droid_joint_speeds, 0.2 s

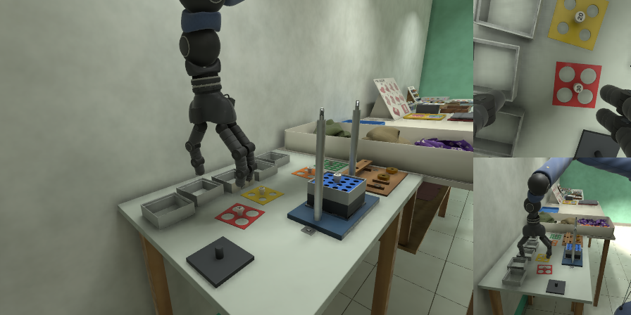R joints 109 21 -124 83 -69 20 -14, 876 -162 100, -4 -6 -100, -96 29 2, 109, tips 0 -67 177, 15 65 178, -15 65 178. Torso joints 658. Camera 657 305 286, 34 -90 -29, -94 -33 -6

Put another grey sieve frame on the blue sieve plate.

[-0.21, -0.46, -0.08, -0.85, -0.08, 0.24, -0.04, 0.28, 0.000, 0.000, 0.000, 0.000, 0.000, 0.000, 0.000, 0.000, 0.000, 0.008]
